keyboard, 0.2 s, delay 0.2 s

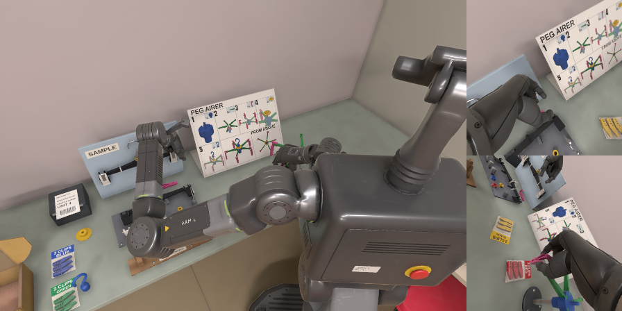R 191 755 738, -7 95 31, -89 -20 41, 5, tips 17 33 124, 16 62 125, 6 45 62, -10 43 56, -22 42 50. L -176 706 760, 35 93 3, 24 -6 -97, 17, tips 15 -25 124, 15 -69 125, 6 -44 74, -10 -40 66, -21 -39 60. Base. Camera 1709, 1 68 73, 100 -1 0

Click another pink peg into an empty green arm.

R> d4 f3 w5 k5 e6 x5 L> a23 f3 w4 q7 j1
